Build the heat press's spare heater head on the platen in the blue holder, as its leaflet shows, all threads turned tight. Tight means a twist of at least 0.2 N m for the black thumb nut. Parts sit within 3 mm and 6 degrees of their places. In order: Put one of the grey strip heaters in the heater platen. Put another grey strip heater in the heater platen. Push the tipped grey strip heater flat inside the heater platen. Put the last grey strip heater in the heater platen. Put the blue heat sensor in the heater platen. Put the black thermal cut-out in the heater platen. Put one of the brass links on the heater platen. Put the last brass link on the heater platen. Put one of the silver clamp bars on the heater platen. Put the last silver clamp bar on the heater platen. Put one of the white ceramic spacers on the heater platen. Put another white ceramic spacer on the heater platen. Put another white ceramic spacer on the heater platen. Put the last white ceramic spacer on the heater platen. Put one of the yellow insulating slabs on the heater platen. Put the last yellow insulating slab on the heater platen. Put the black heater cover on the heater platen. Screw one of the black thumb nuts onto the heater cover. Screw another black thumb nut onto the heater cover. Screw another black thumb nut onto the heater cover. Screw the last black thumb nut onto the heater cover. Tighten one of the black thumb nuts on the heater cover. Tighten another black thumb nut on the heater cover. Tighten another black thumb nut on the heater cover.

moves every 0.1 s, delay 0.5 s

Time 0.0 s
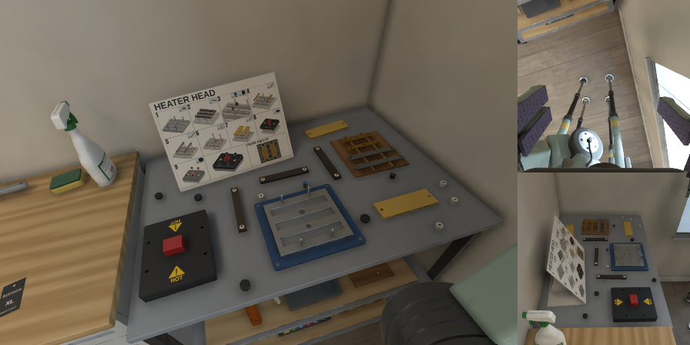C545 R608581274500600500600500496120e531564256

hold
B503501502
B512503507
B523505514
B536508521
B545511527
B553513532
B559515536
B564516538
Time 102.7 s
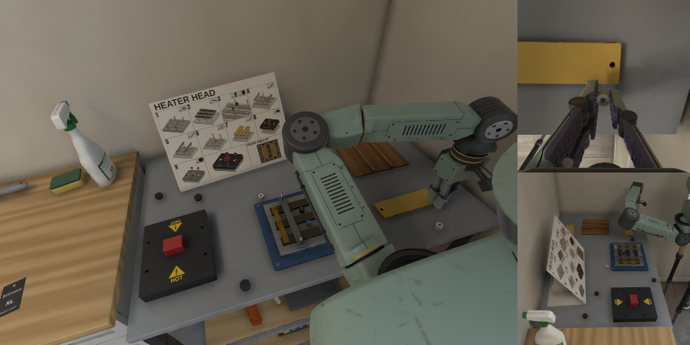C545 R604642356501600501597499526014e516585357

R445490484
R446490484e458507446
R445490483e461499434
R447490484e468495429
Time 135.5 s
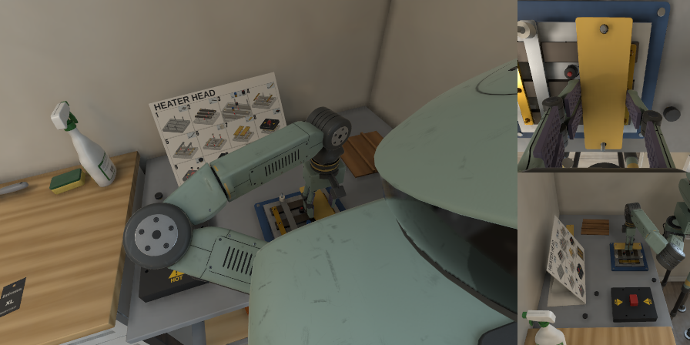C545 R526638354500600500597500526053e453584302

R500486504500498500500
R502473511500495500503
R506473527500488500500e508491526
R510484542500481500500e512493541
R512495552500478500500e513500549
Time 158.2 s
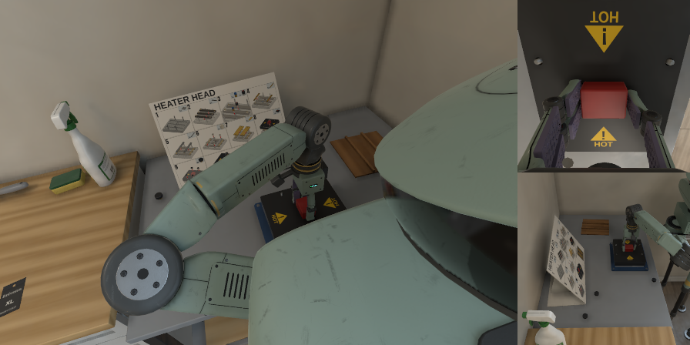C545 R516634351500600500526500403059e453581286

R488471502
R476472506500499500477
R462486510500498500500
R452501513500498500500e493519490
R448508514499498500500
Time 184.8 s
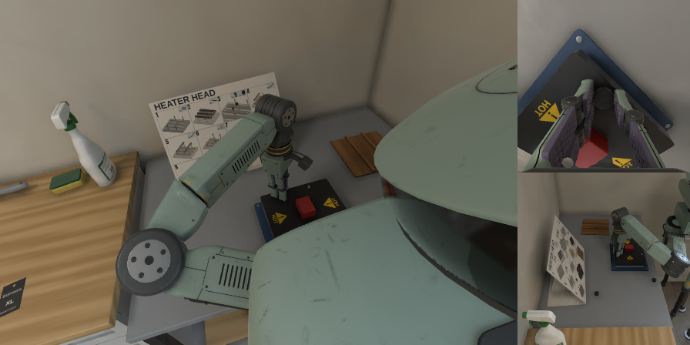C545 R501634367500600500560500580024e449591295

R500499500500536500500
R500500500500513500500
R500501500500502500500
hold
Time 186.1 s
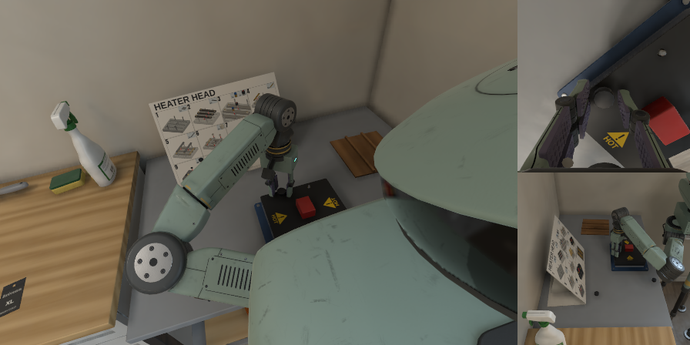C545 R501631367500600500592500460034e448597299

R451514508500454501500e501496483
R450514509500453501500e502495488
R452514509500454501500
R452514509500454501500
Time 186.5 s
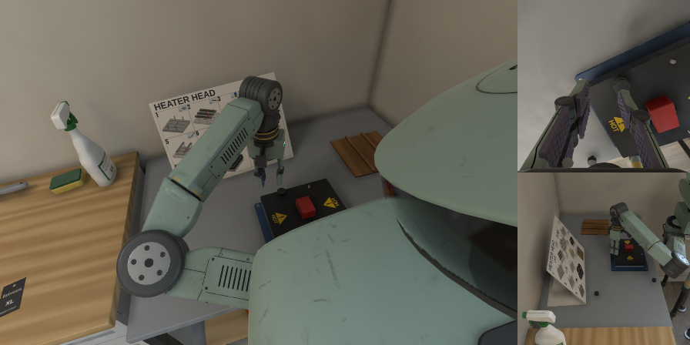C545 R492624368500600500599500489037e449591294

R451514509501454501500
R451514508501455501500
R452514508500456501500
R458514508500460501500
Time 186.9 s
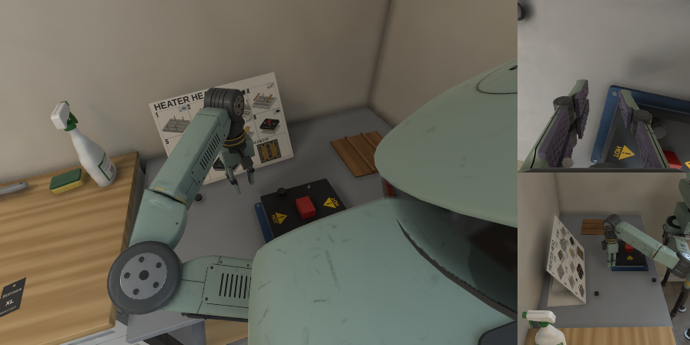C545 R469630373500600499580500560037e450589287

R466513507501466501500
R474513505501474501500
R482512504500484501500
R491508503500491501500
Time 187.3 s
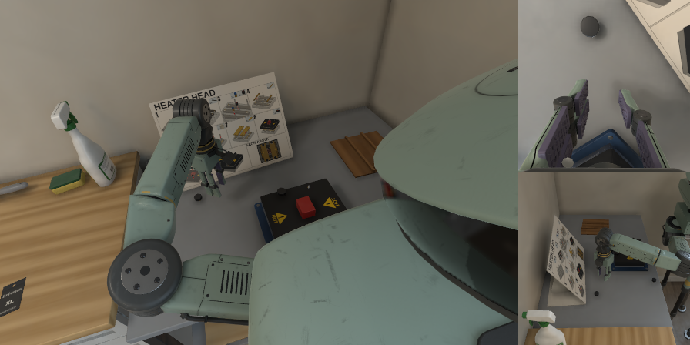C545 R448636377501600499524500597037e450589289

R497503501
hold
hold
R501505500
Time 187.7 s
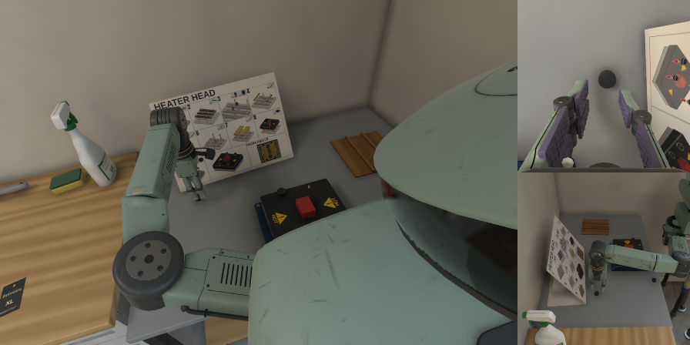C545 R435641379501600500482500598037e450590291

R501510500500501500500
R501512500
R500511500
hold
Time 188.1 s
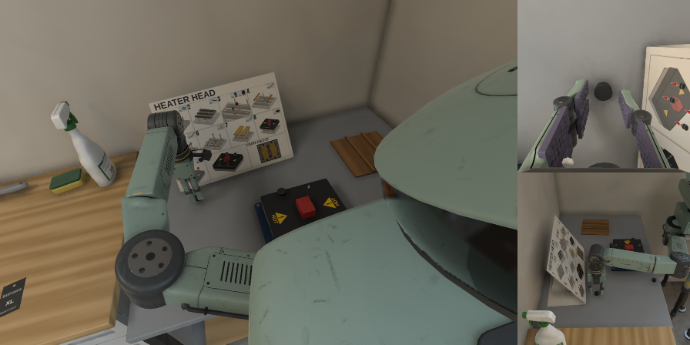C545 R433643380500600500474500597037e449591292

hold
R500500500
R500500500500500500482
hold
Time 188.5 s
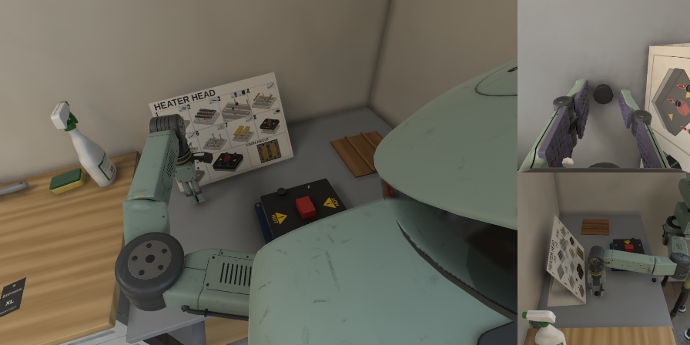C545 R433647380500600500475500597037e449593291

hold
hold
hold
hold
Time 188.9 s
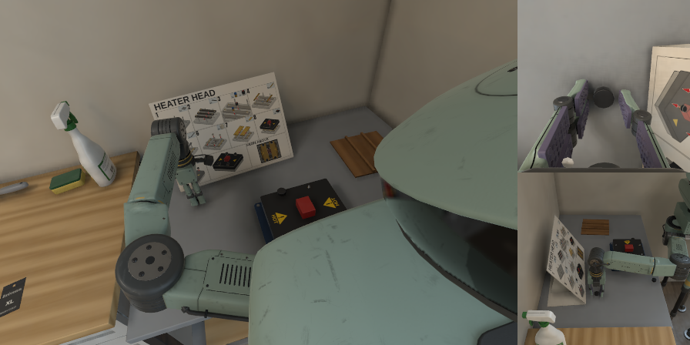C545 R433648380500600500475500597037e449593291

hold
hold
R508493505500491500500
R517486512500480500500
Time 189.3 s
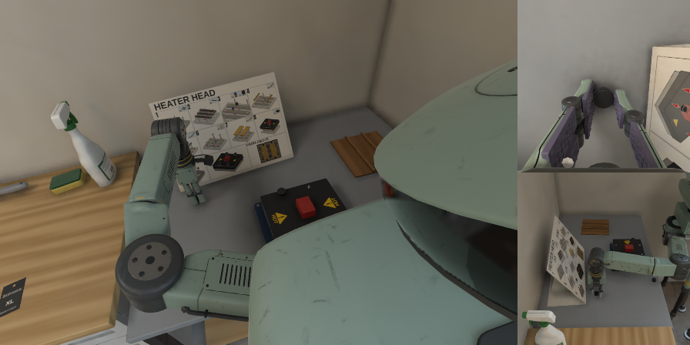C545 R433648380500600500475500597024e449593291

R530484520500467500500
R538487525500457500500
R543490527500452500500e507485523
R545491524500449500500e506490522
R546491516500449500500e506490516
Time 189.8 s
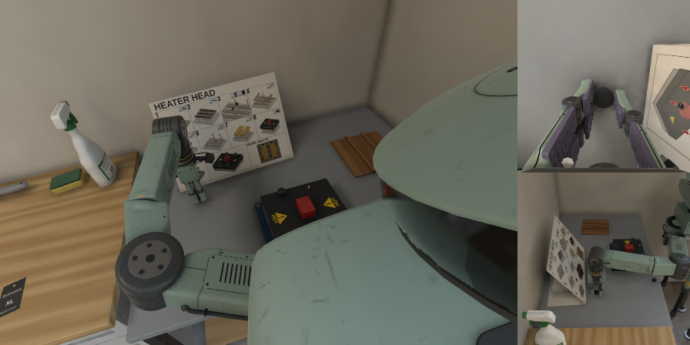C545 R435646381500600500466500594024e449592292

R547491509501449500500e504494510
R546491499501449500500e505489503
R547491492500450499500e504491500
R546491486500451499500e504489495
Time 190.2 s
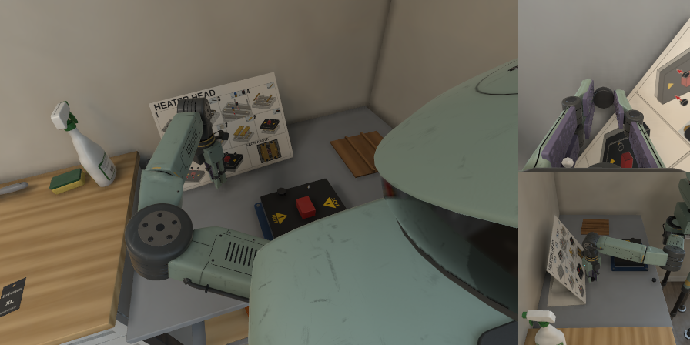C545 R454640392500600500412500547024e453584302

R548491482500450499500e503492494
R547491480500450499500e503493495
R546492480500451499500e503494497
R546492480499452499500e502496501
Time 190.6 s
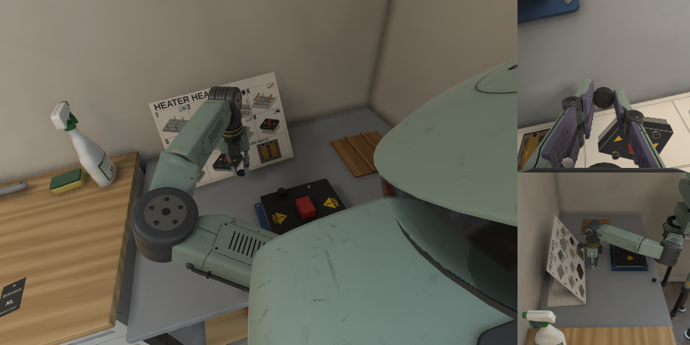C545 R472637393499600500401499484024e454581305

R546491480499452499500e503496504
R544492481500454499500e500503509
R543494482500454499500e497511516
R537497485499461499500e499505514
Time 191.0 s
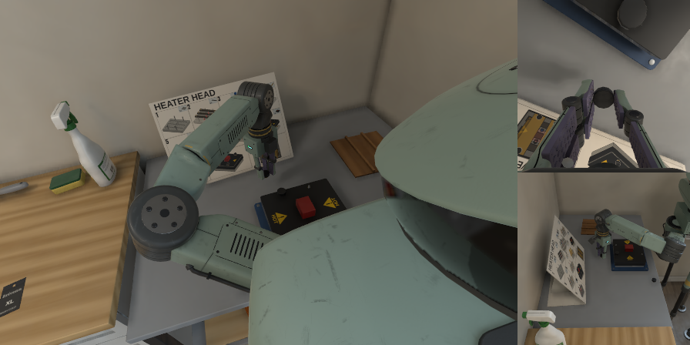C545 R492633385499600501437500422024e456577303

R528502488499470499500e501503513
R516503493500482499500e499507509
R507502497e498507505
hold
